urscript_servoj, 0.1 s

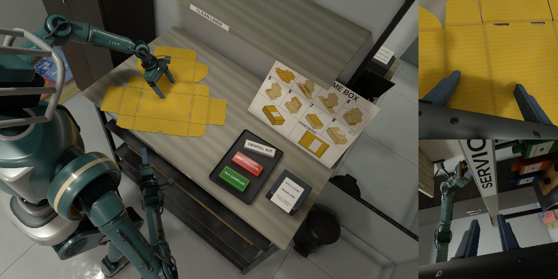R joints -11 57 -48 117 31 24 -94, 316 -104 -1, 60 80 -1, 1 -2 -100, 30. L joints 92 19 -122 63 -44 39 -53, 605 53 18, 16 -51 -84, -96 -29 0, 90. Torso joints 395. Base. Camera -31 -596 1095, 45 27 -85, 64 -76 9
servoj([-0.1851, 0.9989, -0.8347, 2.0467, 0.5330, 0.4122, -1.6366]) # right
rq_move(186) # right
servoj([1.6111, 0.3329, -2.1351, 1.0942, -0.7605, 0.6818, -0.9233]) # left
rq_move(47) # left
set_torso([0.395])
set_base([0.000, 0.000, 0.0000])

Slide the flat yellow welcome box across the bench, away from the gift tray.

servoj([-0.1846, 0.9998, -0.8314, 2.0522, 0.5358, 0.4058, -1.6369]) # right
servoj([1.6749, 0.3821, -2.2297, 1.2699, -0.7653, 0.5701, -0.8712]) # left
rq_move(46) # left
